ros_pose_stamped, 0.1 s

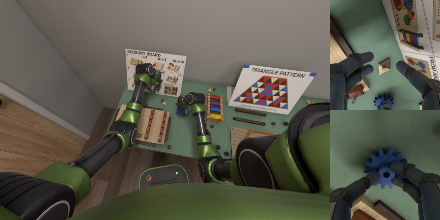R 512 -201 33, -1 0 -100, -84 -54 0, 16, tips 0 -17 144, 12 17 146, -12 16 146. L 670 -43 114, -1 0 -100, 66 -76 -1, 36, tips 0 27 146, 12 -26 147, -12 -26 147. Base. Camera 99 -12 838, 48 -8 -88, -16 -99 0
right_pose: {position: {x: 0.5118, y: -0.2008, z: 0.0330}, orientation: {x: 0.878, y: -0.479, z: -0.004, w: 0.000}}
right_gripper: {position: 0.0163}
right_thumb: {thumb_x: 0.0000, thumb_y: -0.0167, thumb_z: 0.1441}
right_index: {index_x: 0.0115, index_y: 0.0171, index_z: 0.1457}
right_middle: {middle_x: -0.0115, middle_y: 0.0162, middle_z: 0.1459}
left_pose: {position: {x: 0.6704, y: -0.0432, z: 0.1141}, orientation: {x: -0.937, y: -0.350, z: 0.002, w: 0.002}}
left_gripper: {position: 0.0358}
left_thumb: {thumb_x: 0.0000, thumb_y: 0.0269, thumb_z: 0.1458}
left_index: {index_x: 0.0115, index_y: -0.0261, index_z: 0.1469}
left_middle: {middle_x: -0.0115, middle_y: -0.0259, middle_z: 0.1467}
base: {forward: 0.0000, left: 0.0000, turn_left: 0.000}

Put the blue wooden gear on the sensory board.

right_pose: {position: {x: 0.5117, y: -0.2012, z: 0.0632}, orientation: {x: 0.878, y: -0.479, z: -0.003, w: 0.000}}
right_gripper: {position: 0.0011}
right_thumb: {thumb_x: 0.0000, thumb_y: -0.0011, thumb_z: 0.1373}
right_index: {index_x: 0.0115, index_y: 0.0041, index_z: 0.1407}
right_middle: {middle_x: -0.0115, middle_y: 0.0022, middle_z: 0.1409}
left_pose: {position: {x: 0.6702, y: -0.0431, z: 0.1144}, orientation: {x: -0.937, y: -0.350, z: 0.002, w: 0.002}}
left_gripper: {position: 0.0357}
left_thumb: {thumb_x: 0.0000, thumb_y: 0.0273, thumb_z: 0.1460}
left_index: {index_x: 0.0115, index_y: -0.0262, index_z: 0.1469}
left_middle: {middle_x: -0.0115, middle_y: -0.0260, middle_z: 0.1467}
base: {forward: -0.0001, left: -0.0001, turn_left: 0.000}
